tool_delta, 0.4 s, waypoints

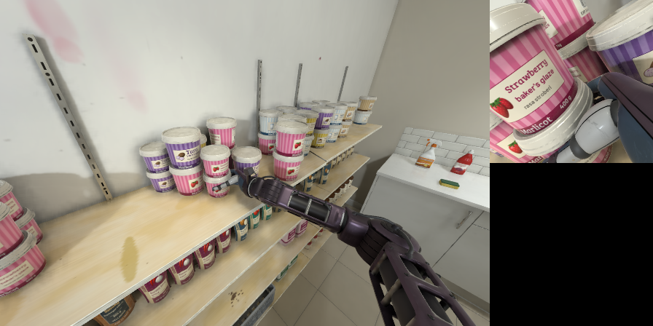R -91 319 471, -96 26 8, 8 0 100, 75, tips 12 -7 104, 17 82 106, 3 79 105, -11 78 102, -23 77 91. Base. Head -11 28. Camera 1685, 0 47 88, 100 0 0

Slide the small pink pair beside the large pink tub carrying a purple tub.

R500500500500499500487t501500500i500499500m500499500r500499500l500500500 B500500500 E501500
